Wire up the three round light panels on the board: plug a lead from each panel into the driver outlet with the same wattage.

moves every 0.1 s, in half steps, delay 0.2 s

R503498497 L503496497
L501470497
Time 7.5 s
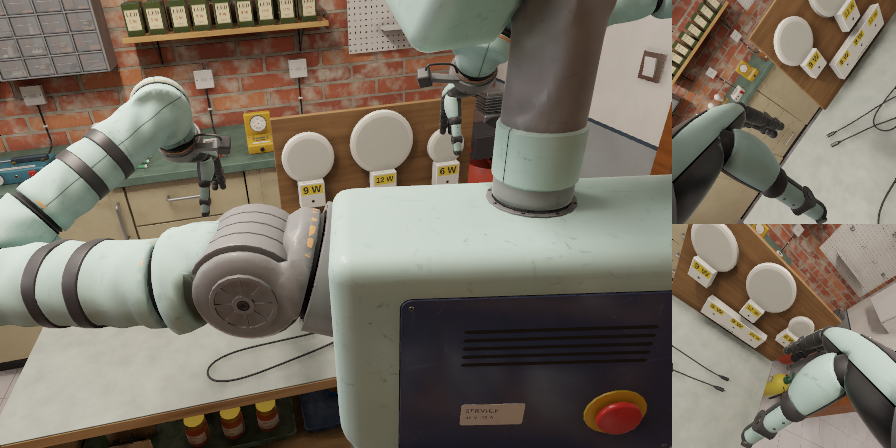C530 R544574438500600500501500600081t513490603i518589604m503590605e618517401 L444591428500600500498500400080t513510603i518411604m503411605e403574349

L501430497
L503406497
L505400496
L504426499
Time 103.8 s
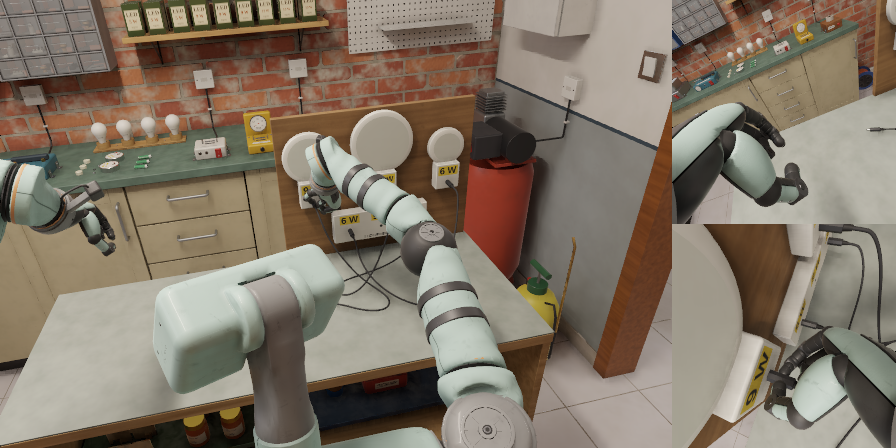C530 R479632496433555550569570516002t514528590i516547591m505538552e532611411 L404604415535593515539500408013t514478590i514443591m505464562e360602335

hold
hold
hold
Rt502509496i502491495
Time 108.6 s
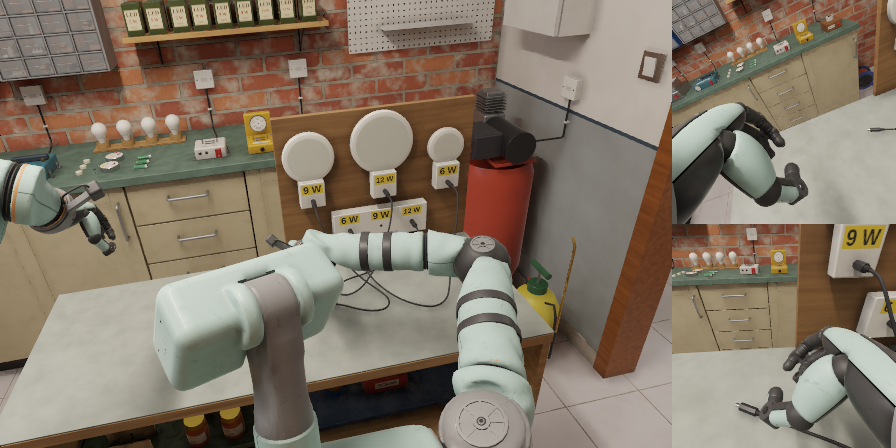C530 R456653464430570515521500598013t514521590i514557591m505536563e553620413 L404604415535593515539500408013t514478590i514443591m505464562e360602334

R450546508
R470558505
R491564499
R501554497
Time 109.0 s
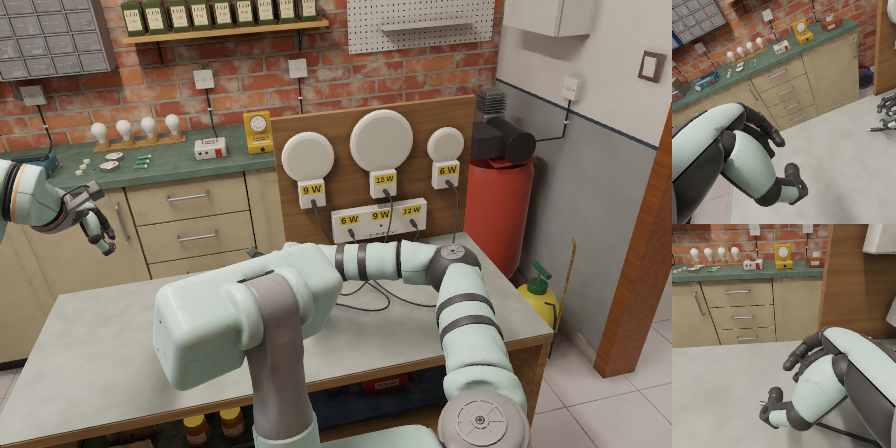C530 R446664467430570515521500598013t514521590i514557591m505536563e543627415 L403605415535593515539500408013t514478590i514443591m505464562e360602335

R504538499
R502524499
R501514497
hold
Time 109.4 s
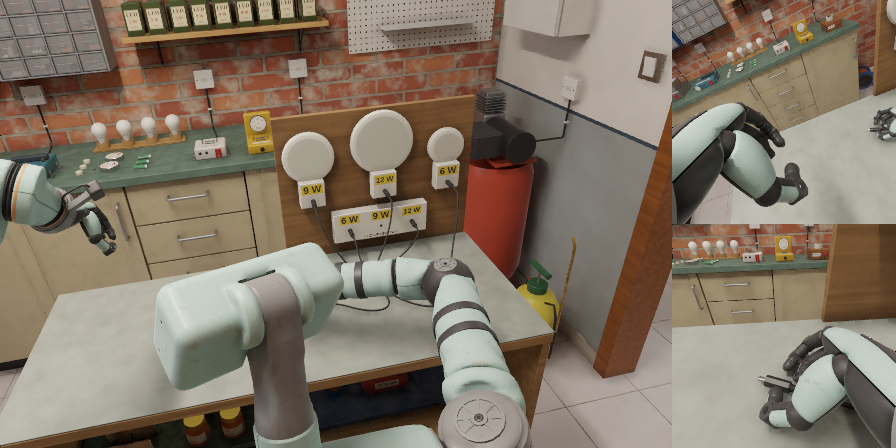C530 R446673467430569515521500598013t514521590i514557591m505536563e543633416 L403604415535593515539500408013t514478590i514443591m505464562e360602334

hold
hold
Rt500505501i500496501
hold
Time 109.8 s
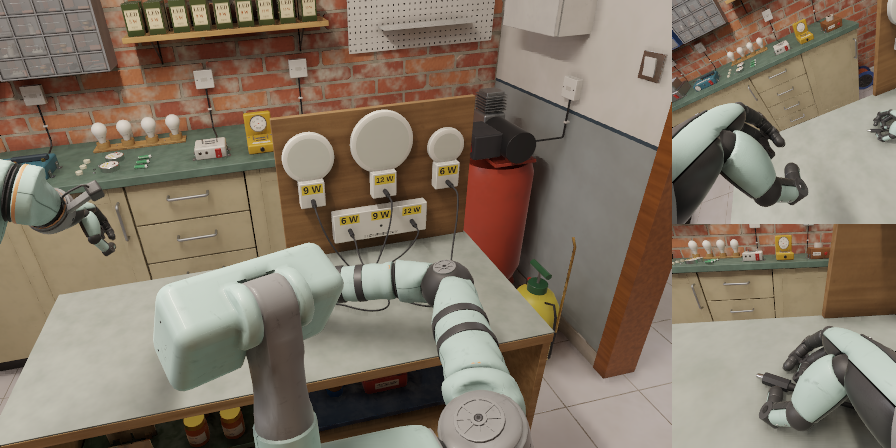C530 R446674467430569516521500598013t515522590i515557591m505536563e543633416 L403604415535593515539500408013t514478590i514443591m505464562e360602334

Rt500504500i500496500
Rt499503500i500495500
R501500497i500495500
Rt499497500
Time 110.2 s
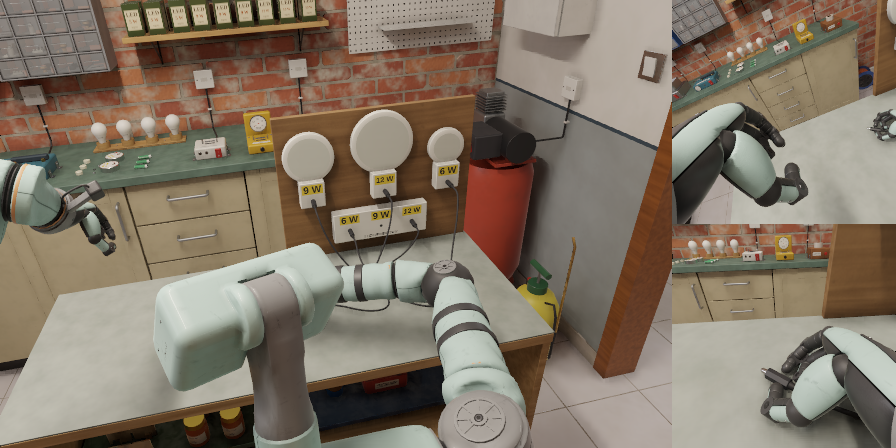C530 R446674467430569516521500598007t515526591i515553591m505536563e543633416 L403604415535593515539500408013t514478590i514443591m505464562e360602335

Ri501495500
Ri501495500
hold
Rt499500500i499500500
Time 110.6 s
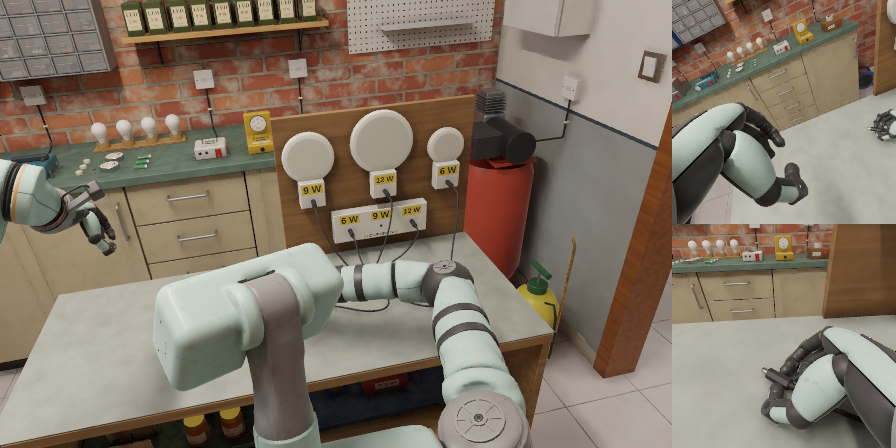C530 R446674467430569516521500598005t515524590i516548592m505536563e543633416 L403605415535593515539500408013t514478590i514443591m505464562e360602335

Rt499505498i500497497m500500499
Rt500510496i501493495m500500497
Rt501512495i502490494
Rm500500497
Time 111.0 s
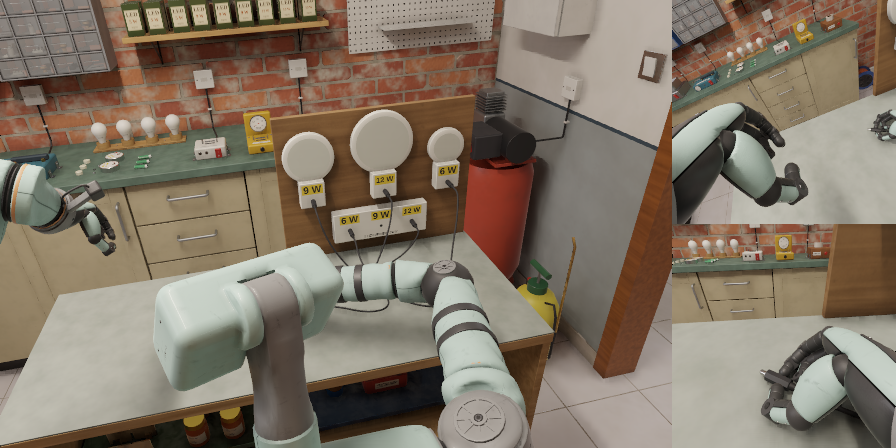C530 R446674467430569515521500598004t515526590i516547591m505537562e543633416 L403604415535593515539500408013t514478590i514443591m505464562e360602334

Rt501512495i502489494m500500497
hold
Rm500500497
hold
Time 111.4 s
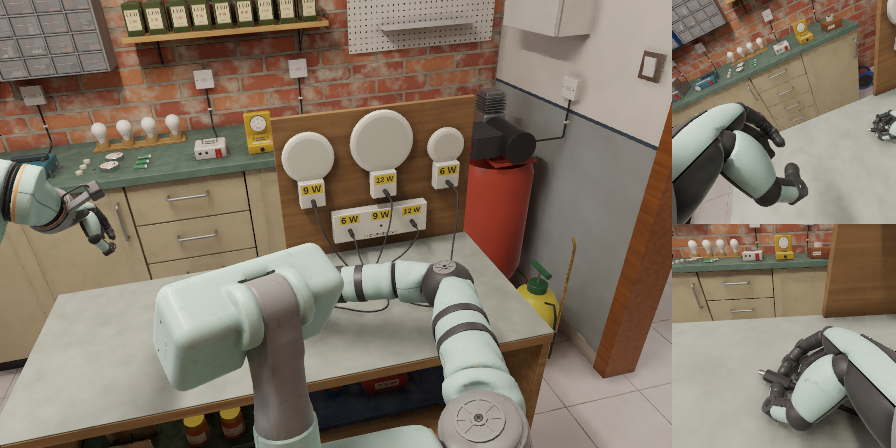C530 R446674467430569516521500598003t515526590i516546591m505538559e543633416 L403604415535593515539500408013t514478590i514443591m505464562e360602334

hold
R502490499t501516492i502486490m500500498
R504480499498500501500t501517491i503485489m500500498
R512466493495504504500t502516493i503485490m500500498
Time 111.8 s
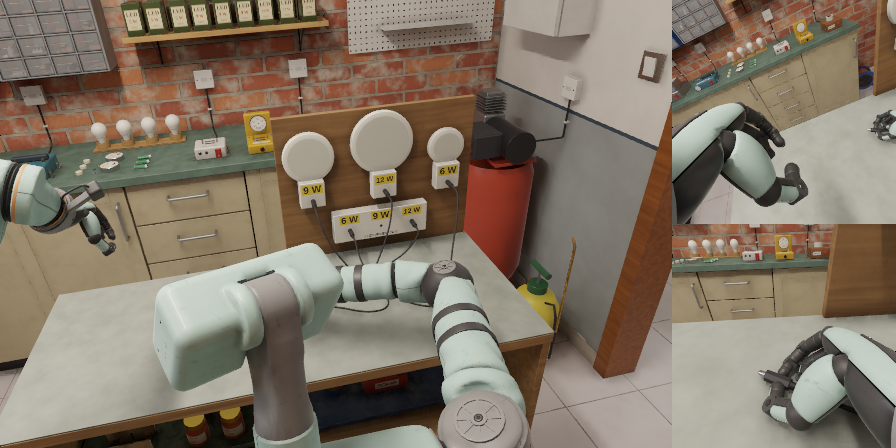C530 R446674467430570515521500598002t515527589i516546591m505538556e543633416 L403605415535593515539500408013t514478590i514443591m505464562e360602335

R526454484492508507500t502511495i502488493m500500498
R548446474486514514500t502508497i502491495m500500498
R564444466479518518500t502510496i502490494m500500498
R569444462475520520500t502511495i502488492
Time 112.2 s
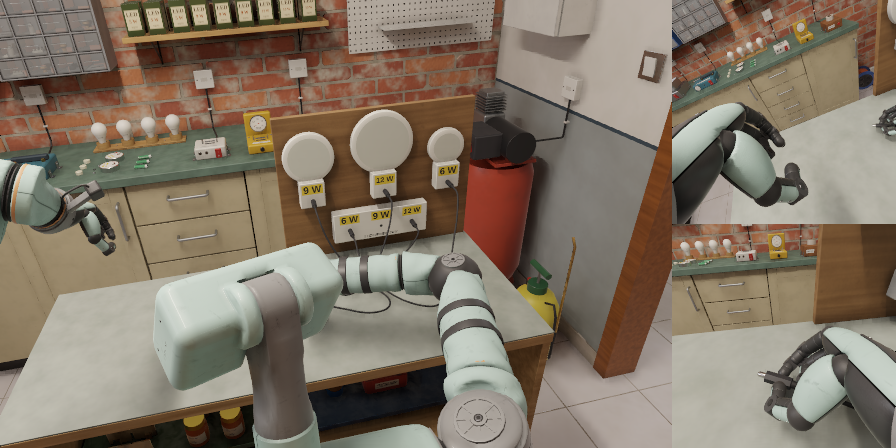C530 R452665464427566516528508596002t514527590i516546592m505538554e549628415 L403604415535593515539500408013t514478590i514443591m505464562e360602334

R572446463474520522500t502513494i502486491
R577450467472522523500t503515492i503485489
R584456473470524524500t503517492i503483488
R592466483469526526500t503517491i503483487
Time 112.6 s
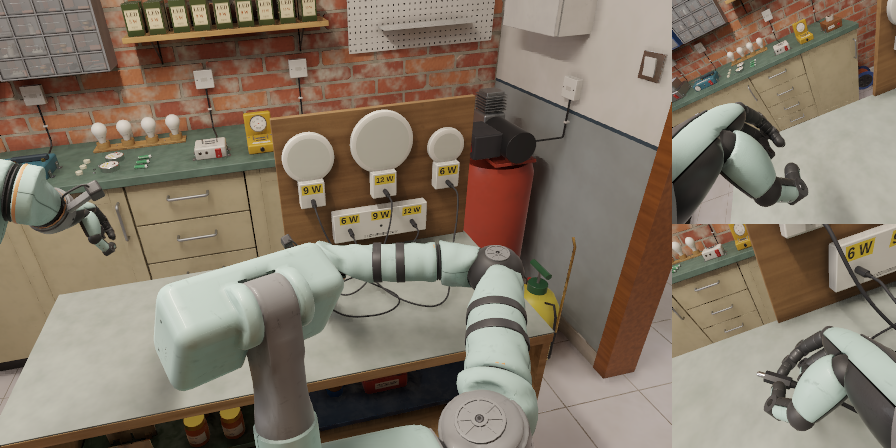C530 R467653456419556517539531587002t514527590i516546592m505538553e565623410 L403604415535593515539500408013t514478590i514443591m505464562e360602334

R600480493467528527500
R603488502465528528500i504483487
R603492507465528528500
R603494507465528528500
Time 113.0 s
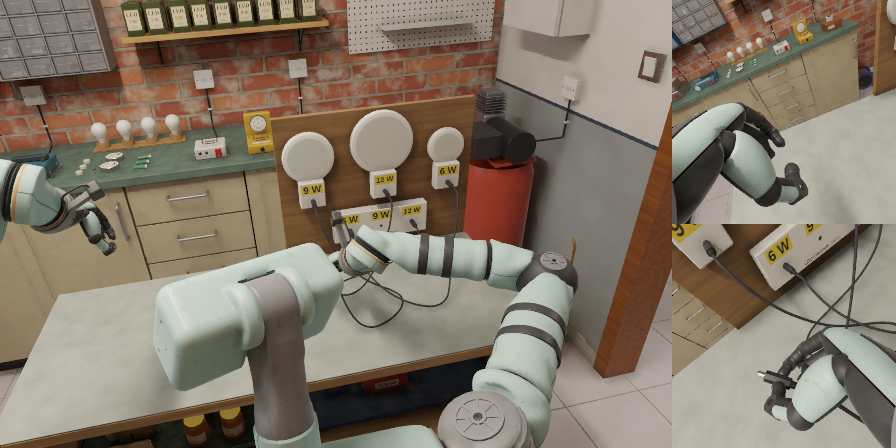C530 R488648454412542523546559567002t514527590i516546592m505538553e583623400 L404604415535593515539500408013t514478590i514443591m505464562e360602334

R601494508467528527500
R601492508467528527500
R601492508468528529500
R598494511468528529500
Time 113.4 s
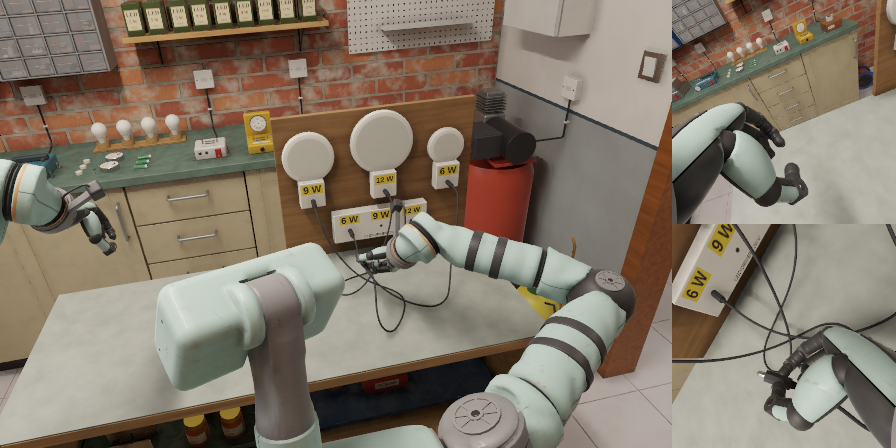C530 R511647456411530533542582538002t514527590i516546592m505538553e597623387 L404604415535593515539500408013t514478590i514443591m505464562e360602334

R590498520467526527500t503516492i504484489
R570506545473522520500t503517491i504484488
R542516568482516515500i504483487
R509522578490508508500e467528555
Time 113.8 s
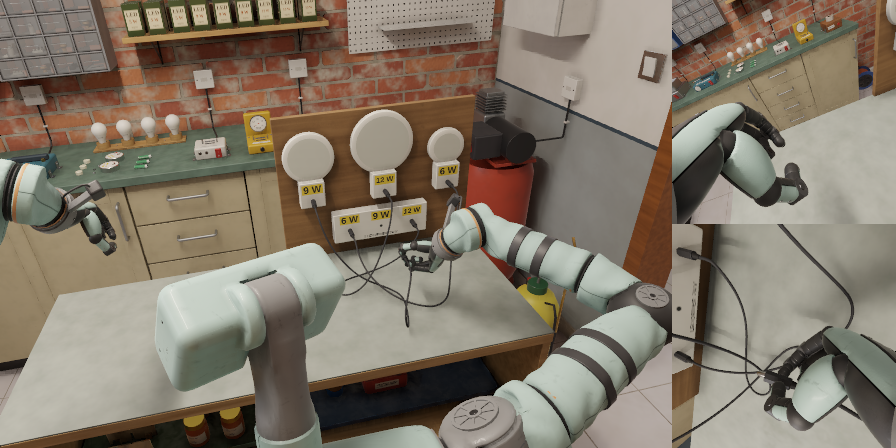C530 R530647462413521545528595511002t514527590i516546592m505538553e603622379 L404604415535593515539500408013t514478590i514443591m505464562e360602335

R487522580496504501500e452526567
R473518576
R468516569
R465512562
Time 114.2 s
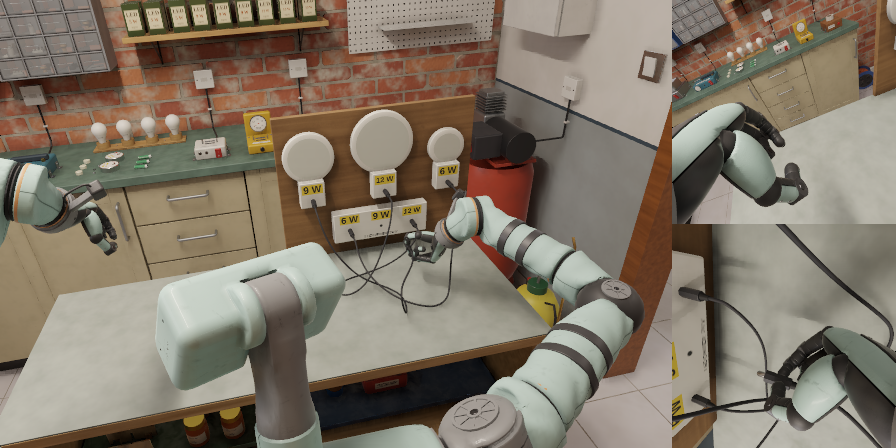C530 R530652480414520547525597504002t514527590i516546592m505538553e594628392 L404604416535593515539500408013t514478590i514443591m505464562e360602334

R465508556
R468504546
R474504533t503519490i504482487
R485500516
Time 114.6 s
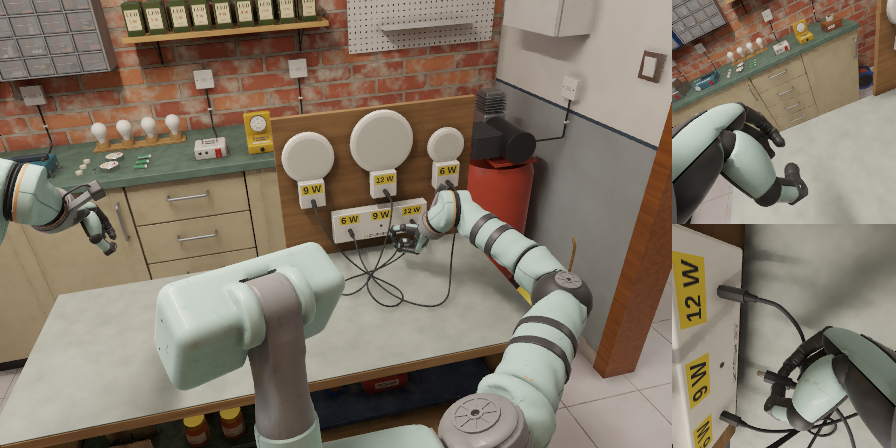C530 R523655493414520547525597505002t514527590i516546592m505538553e582631402 L404604416535593515539500408013t514478590i514443591m505464562e360602334

hold
Rt503517491i504483488
Rt502513494i503486492
Rt501509496i502490494
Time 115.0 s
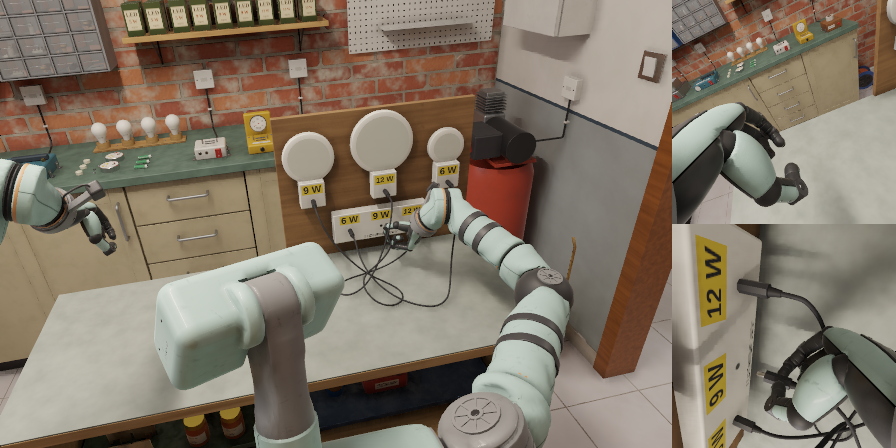C530 R521655496414520547525597505002t514528590i516546592m505538553e580632404 L404604415535593515539500408013t514478590i514443591m505464562e360602334

Rt501510496
R499496498i502490494
hold
R499496496
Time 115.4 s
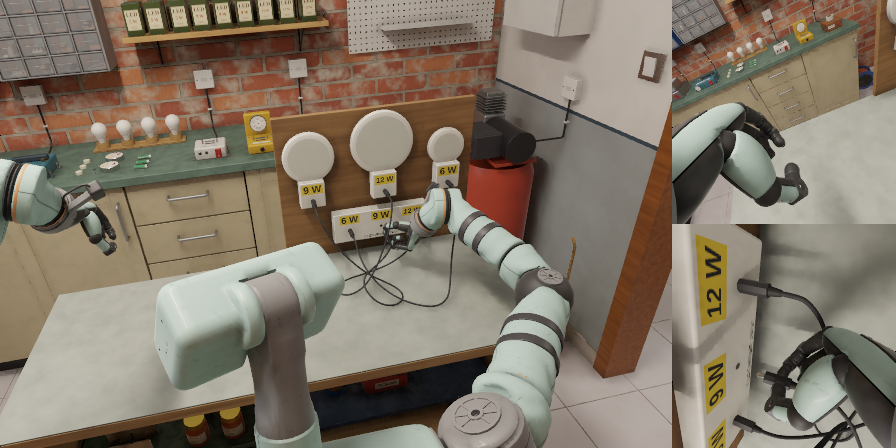C530 R521655496414520548525597505002t514527591i516546593m505538553e579632404 L404604415535593515539500408013t514478590i514443591m505464562e360602334

hold
hold
R498496507496502500500
R497496516493502498500
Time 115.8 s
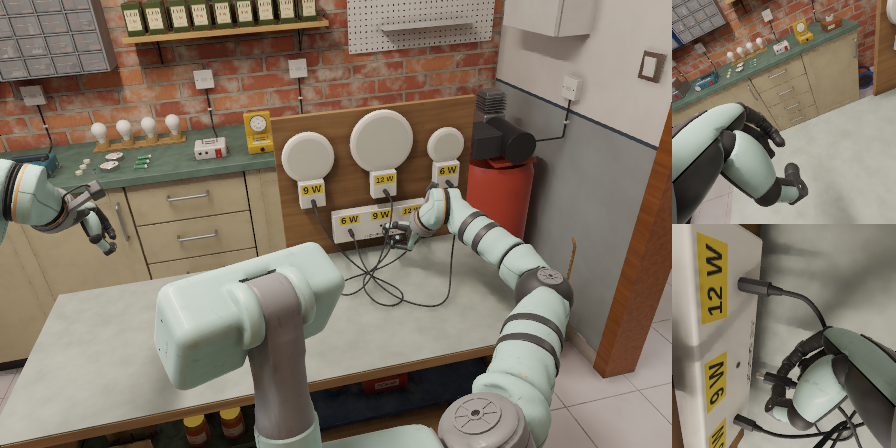C530 R521655496414520548525597505002t514527591i516546593m505538553e579632404 L404604415535593515539500408013t514478590i514443591m505464562e360602334

R494498519490502497500t502511495i501489493
R495498517491504499500t503513494i502487492
R496496508t503515493i502486490
R500496500499502498500t503516491i502484488
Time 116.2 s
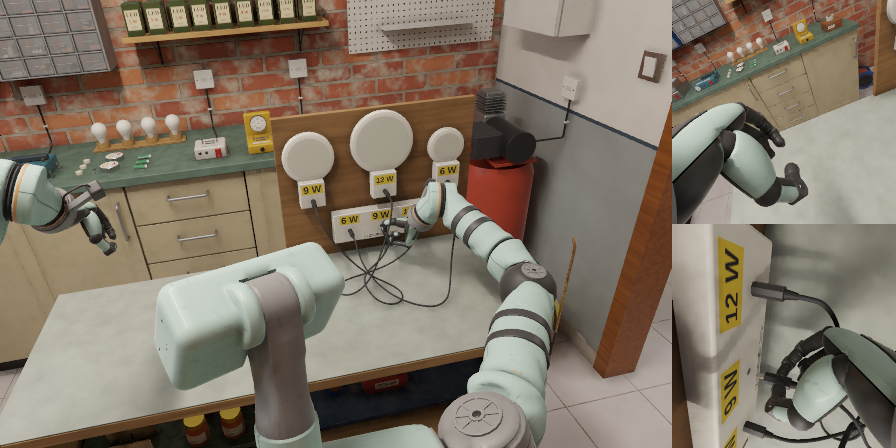C530 R520655500415524548526596498002t513527591i517546593m505538553e572631408 L404605416535593515539500408013t514478590i514443591m505464562e360602334

Rt502512494i502488492
Rt502510496i502490494
hold
hold
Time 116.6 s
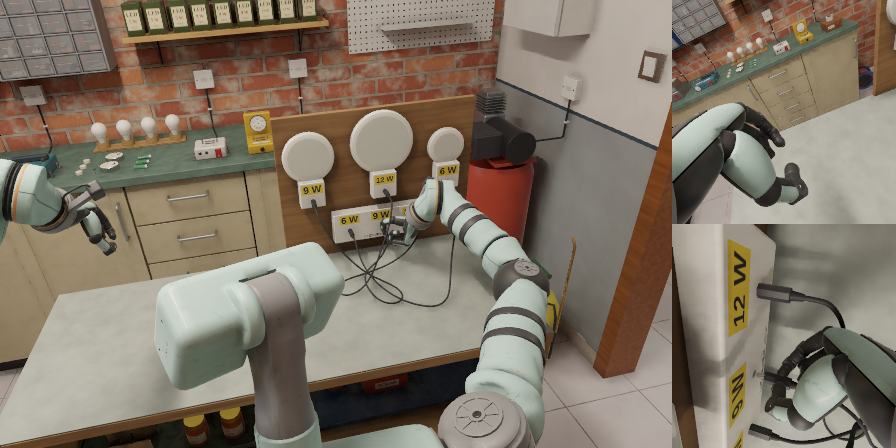C530 R520655501416525548527596498002t514527591i516546593m505538553e571630408 L404604415535593515539500408013t514478590i514443591m505464562e360602334

hold
R499498498503498501500
R498498501
R499498503
R500496504
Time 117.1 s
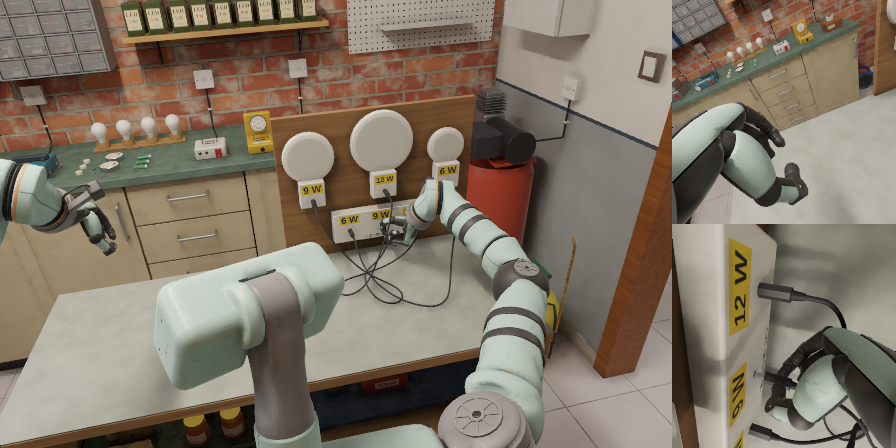C530 R520656501415524548527596499002t514527591i515546593m505538553e571631409 L404604415535593515539500408013t514478590i514443591m505464562e360602334

R498496505
R498498507t502511495i502489493
R496498508t503513494i503487492
R495498510t504515492i503486490
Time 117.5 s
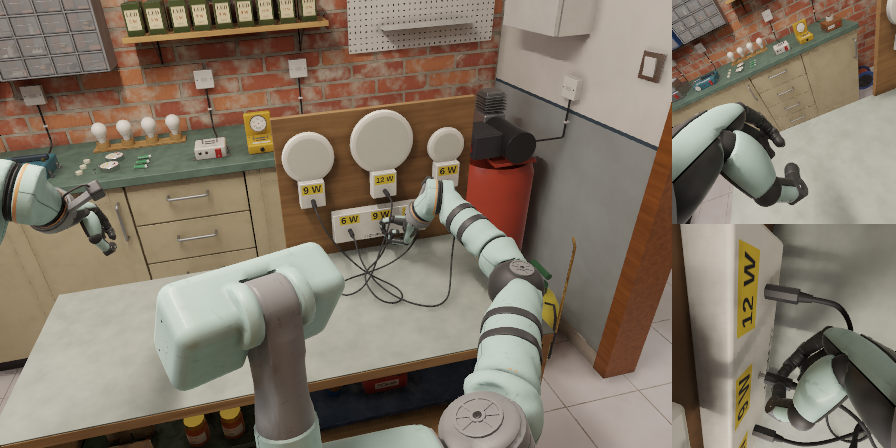C530 R520655502415524548526596499002t513527591i515546593m505538553e568631410 L404604415535593515539500408013t514478590i514443591m505464562e360602334

R495498510t504516492i503484489
R495498508t505518490i504483487
R496498508t505519489i504481486
hold
